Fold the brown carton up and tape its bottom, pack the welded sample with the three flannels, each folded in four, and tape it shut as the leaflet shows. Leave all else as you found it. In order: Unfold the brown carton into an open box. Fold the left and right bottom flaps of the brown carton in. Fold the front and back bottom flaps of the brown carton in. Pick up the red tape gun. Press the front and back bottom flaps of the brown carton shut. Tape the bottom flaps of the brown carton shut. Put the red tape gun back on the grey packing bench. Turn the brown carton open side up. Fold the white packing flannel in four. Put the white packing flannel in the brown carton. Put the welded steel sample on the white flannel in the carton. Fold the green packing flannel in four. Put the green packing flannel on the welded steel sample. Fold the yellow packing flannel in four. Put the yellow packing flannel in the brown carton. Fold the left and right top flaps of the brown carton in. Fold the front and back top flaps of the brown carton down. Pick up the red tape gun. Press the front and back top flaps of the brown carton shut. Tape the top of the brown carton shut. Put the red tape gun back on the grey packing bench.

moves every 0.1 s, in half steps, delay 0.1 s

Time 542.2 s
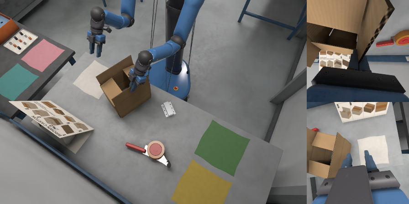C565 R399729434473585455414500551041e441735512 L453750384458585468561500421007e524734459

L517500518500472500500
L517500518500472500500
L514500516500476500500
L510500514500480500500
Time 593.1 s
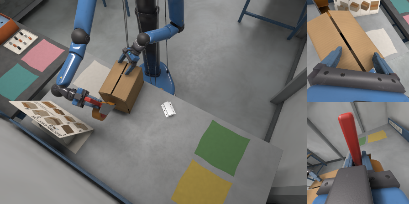C565 R415732354594517469466525409026e385704446 L436756428437570465451500587094e526742502

L503520499
L503520499
L503518499
hold
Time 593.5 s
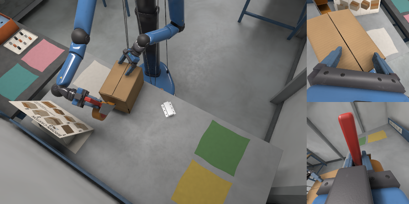C565 R415732354594517469466525409026e385704446 L436758428437570465451500587094e526742503

L503512499
hold
hold
R503498502
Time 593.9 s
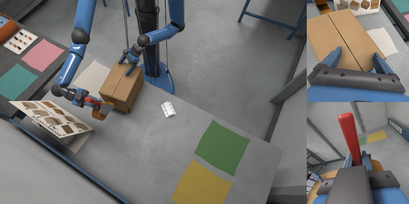C565 R415732354594517469466525409026e385704446 L436759428437570465451500587094e526742503

R506498506
R508498510
R509498512500500500500
R509498512
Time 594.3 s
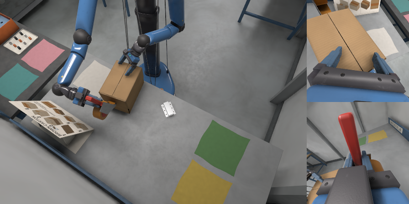C565 R417732356594517469466525409026e386707448 L436759428437570465451500587094e526742503

R509498512
R508498510
R507500507
hold
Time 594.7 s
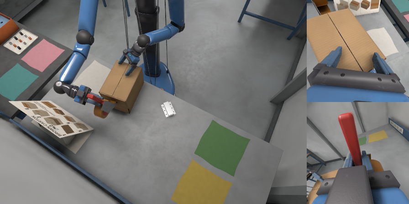C565 R418732358593517469465523409026e388712451 L436759428437570465451500587094e526742503

hold
R502498504
hold
hold
